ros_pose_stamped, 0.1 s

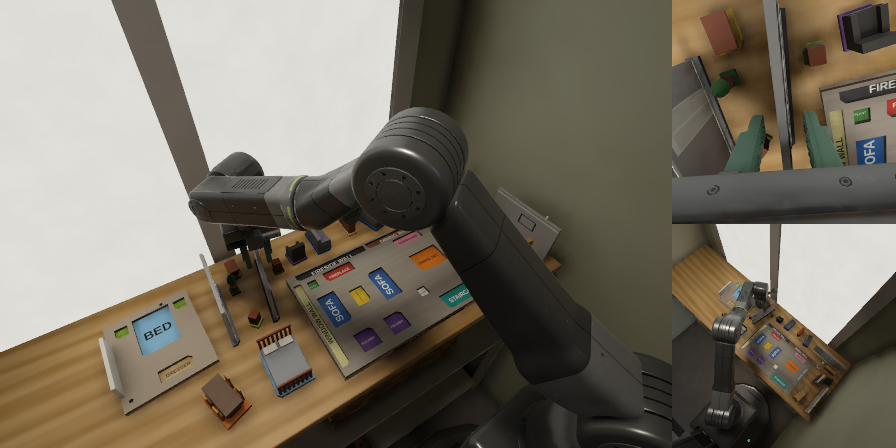R 665 265 113, 0 0 -100, -21 -98 0, 34. Base. Camera 130 400 731, 60 -38 -70, -55 -83 -2
pose: {position: {x: 0.6654, y: 0.2648, z: 0.1135}, orientation: {x: 0.995, y: -0.103, z: -0.002, w: 0.000}}
gripper: {position: 0.0343}
base: {forward: 0.0000, left: 0.0000, turn_left: 0.000}

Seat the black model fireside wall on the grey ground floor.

pose: {position: {x: 0.6652, y: 0.2647, z: 0.1002}, orientation: {x: 0.995, y: -0.104, z: 0.000, w: 0.000}}
base: {forward: 0.0000, left: 0.0001, turn_left: 0.000}
